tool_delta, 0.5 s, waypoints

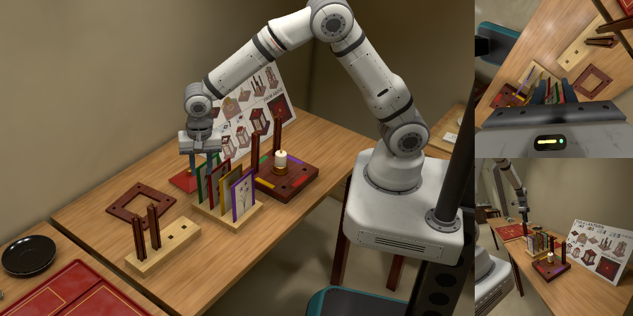R -94 942 1168, 0 100 0, -99 0 -12, 32. Base. Camera 1193, 0 61 79, 100 0 0

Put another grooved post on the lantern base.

R512524497500500514504 B497500501
